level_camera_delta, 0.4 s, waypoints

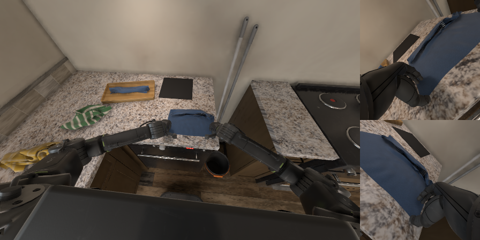R 184 608 340, 0 100 1, 1 -1 100, 38, tips 12 14 104, 18 65 105, 3 65 105, -11 65 102, -23 67 92. L -70 608 355, 1 100 1, -18 2 -98, 38, tips 13 -14 105, 18 -65 105, 3 -65 105, -11 -65 102, -23 -66 92. Base. Head 6 54. Camera 1542, 0 81 58, 100 0 0

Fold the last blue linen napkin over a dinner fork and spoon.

R499506503499500500499t500500500i500500500m500499500r500500500l500500500 L500506504500500501501t500501500i500500500m500500500r500500500l500500500 B500500500
